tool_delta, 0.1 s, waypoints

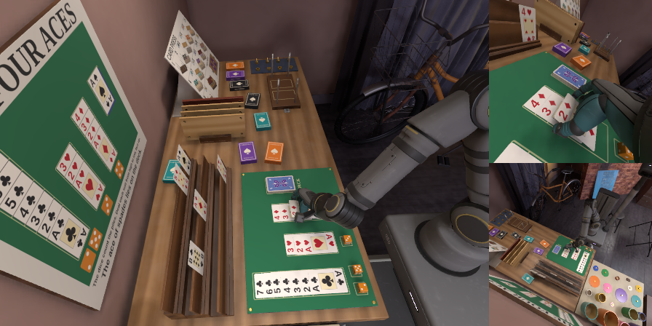R 120 681 379, -31 95 -2, -5 0 100, 34, tips 12 7 104, 13 72 105, 5 37 58. Base. Camera 1524, -3 77 64, 100 4 0

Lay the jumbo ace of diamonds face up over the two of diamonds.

R500500500500501500509t500493500i500506500m500500503 B501501500
